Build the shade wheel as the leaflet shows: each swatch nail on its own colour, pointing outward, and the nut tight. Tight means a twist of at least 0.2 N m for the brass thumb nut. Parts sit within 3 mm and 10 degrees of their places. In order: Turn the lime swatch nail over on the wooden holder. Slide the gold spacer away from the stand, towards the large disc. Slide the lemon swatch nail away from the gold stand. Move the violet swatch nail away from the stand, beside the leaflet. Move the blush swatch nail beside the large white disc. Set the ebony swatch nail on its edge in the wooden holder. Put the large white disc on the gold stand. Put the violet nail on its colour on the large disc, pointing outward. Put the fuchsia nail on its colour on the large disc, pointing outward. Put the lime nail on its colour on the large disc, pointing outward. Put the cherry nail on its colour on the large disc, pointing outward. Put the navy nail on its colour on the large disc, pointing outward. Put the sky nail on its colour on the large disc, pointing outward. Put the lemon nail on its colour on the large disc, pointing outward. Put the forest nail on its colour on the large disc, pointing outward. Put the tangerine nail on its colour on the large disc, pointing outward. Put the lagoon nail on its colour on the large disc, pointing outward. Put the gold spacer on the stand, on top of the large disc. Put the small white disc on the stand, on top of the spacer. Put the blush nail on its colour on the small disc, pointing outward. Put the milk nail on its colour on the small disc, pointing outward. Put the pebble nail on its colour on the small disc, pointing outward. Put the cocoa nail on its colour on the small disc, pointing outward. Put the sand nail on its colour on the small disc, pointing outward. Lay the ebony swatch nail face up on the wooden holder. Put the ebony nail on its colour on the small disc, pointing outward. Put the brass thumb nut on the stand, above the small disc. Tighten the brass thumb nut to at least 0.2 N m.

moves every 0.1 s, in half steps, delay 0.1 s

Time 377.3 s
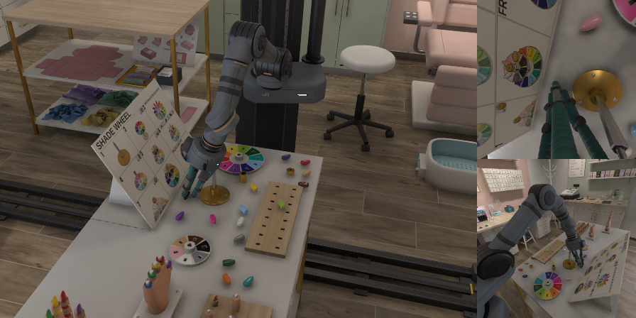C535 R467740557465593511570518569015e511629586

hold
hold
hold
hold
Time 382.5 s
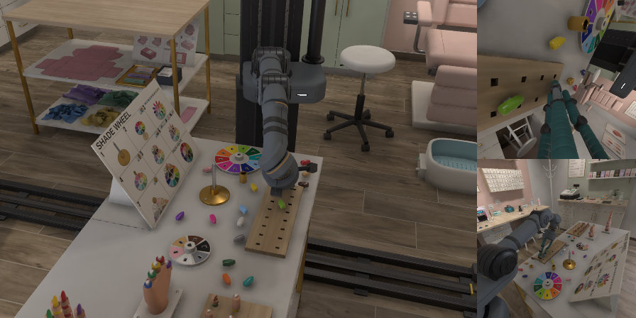C535 R541735563518574565426466558024e530658570

R501478507478500506527
R504486510468500509500
R506496511464500509500
R504500510461500510500
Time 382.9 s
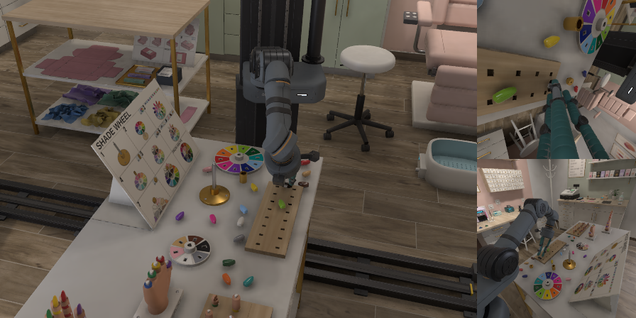C535 R542732564514585551427474564035e531635578

R503502510461500510500
R502502512461500510500
R502500512461500510500
R502500512461500510500
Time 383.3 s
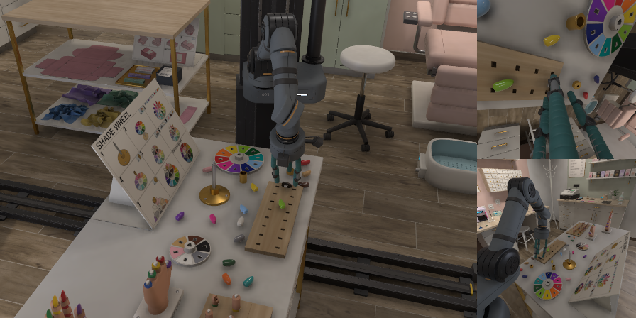C535 R543732567507597524429488570051e534618593

R503502510461500512500
R503500510462500513500
R503500510463498511500
R501500507471500508500
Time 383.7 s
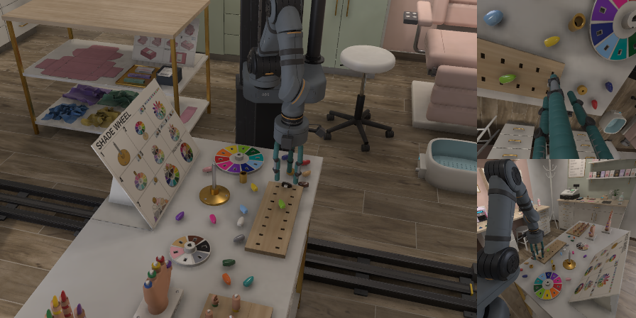C535 R543732569498600495430502571051e538609606

R505502504483500504500
R501504503489500506500
R499504502490500504500
R503504503490502503500
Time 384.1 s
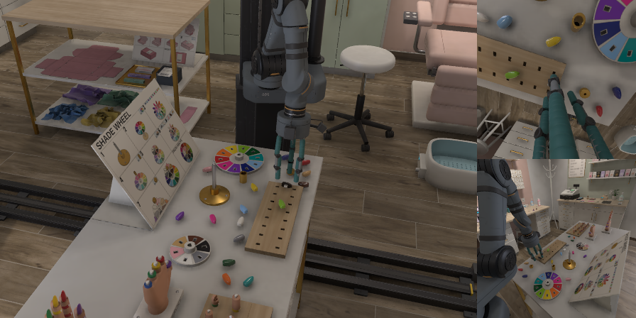C535 R544733570494598482429509570051e542607608

R503506503493502501500
R501508503496500500500
hold
hold
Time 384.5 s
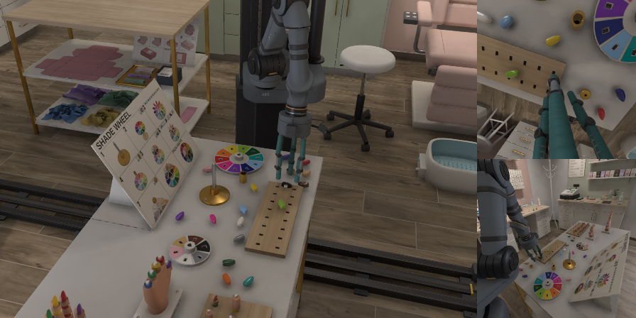C535 R544734571494597477429512570051e541608609

hold
R487496512502514496497
R472490526503528493500
R452488543505546489500
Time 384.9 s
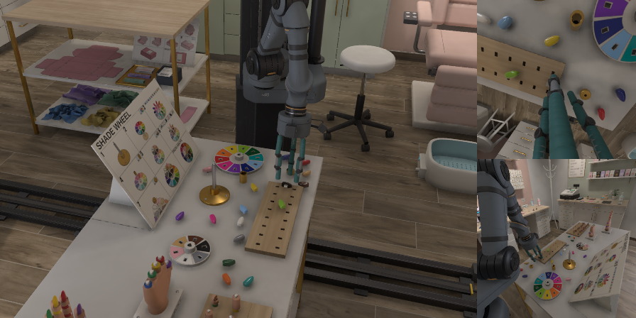C535 R543734572494597478435513575048e539607611

R438492557508562486500
R425496569509574484500
R412500583511588483500
R403504595516600483500
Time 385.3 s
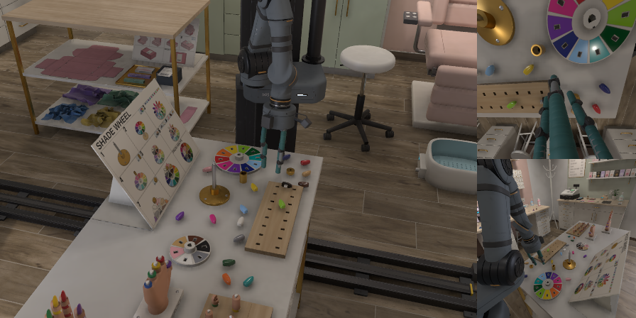C535 R526731587495599487487513598048e522605621

R402508598517604485500
R413512588515594489500e420506548
R438514563512566492500e440514532
R465512538508538497500e468510515
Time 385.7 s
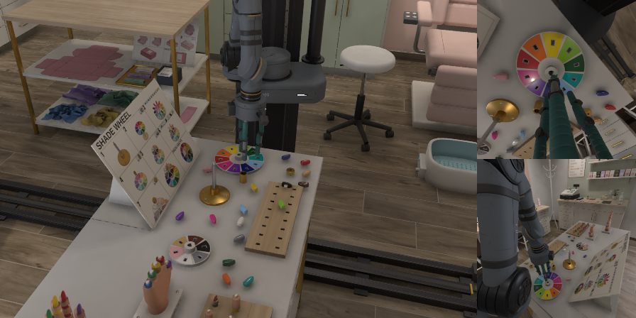C535 R509733604499600497548503588048e505606630

R486506514504516500500
hold
hold
R500500500500500500500
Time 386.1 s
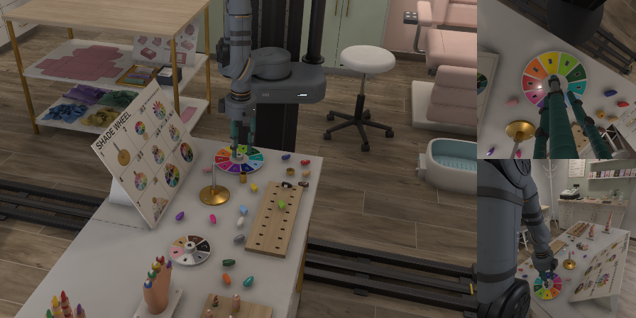C535 R506734607500600500557500582048e504606630

hold
hold
R498510499
R496518498
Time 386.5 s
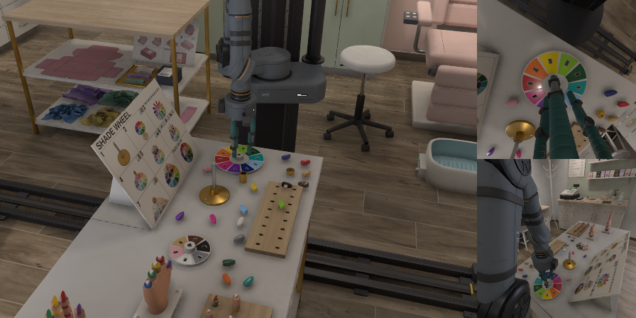C535 R506735607500600500557500582048e504607629

R496522498e497518486
R498522499500500500460e497518490
R499514502500500500460e499510497
R501506498498500499460
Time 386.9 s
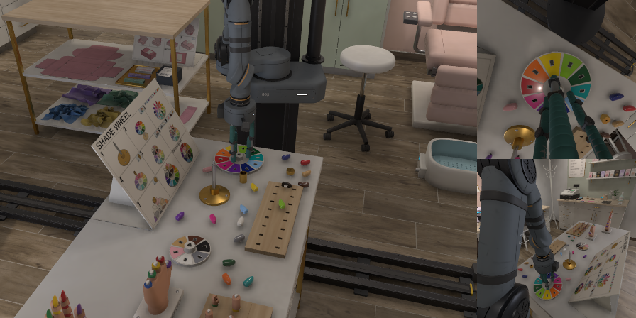C535 R506739606500600500557500582043e504610627

R501502498500500500460
R499500502500500500464
hold
hold
